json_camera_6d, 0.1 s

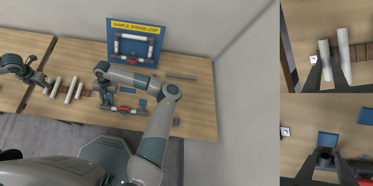R -203 56 826, -9 65 76, 99 14 0, 44. L -589 -38 831, -6 37 93, 99 14 1, 24. Base. Camera 819, 6 -37 -93
{"right": {"position": [-0.203, 0.056, 0.826], "rotation": [0.105, -0.750, 0.653, 0.990, 0.139, 0.001], "gripper": 0.044}, "left": {"position": [-0.589, -0.038, 0.831], "rotation": [0.132, -0.917, 0.377, 0.989, 0.145, 0.005], "gripper": 0.024}, "base": [0.000, 0.000, 0.000]}

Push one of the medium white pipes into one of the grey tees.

{"right": {"position": [-0.198, 0.036, 0.806], "rotation": [0.125, -0.746, 0.654, 0.987, 0.159, -0.008], "gripper": 0.044}, "left": {"position": [-0.584, -0.044, 0.816], "rotation": [0.132, -0.918, 0.375, 0.989, 0.145, 0.007], "gripper": 0.000}, "base": [0.000, 0.000, 0.000]}
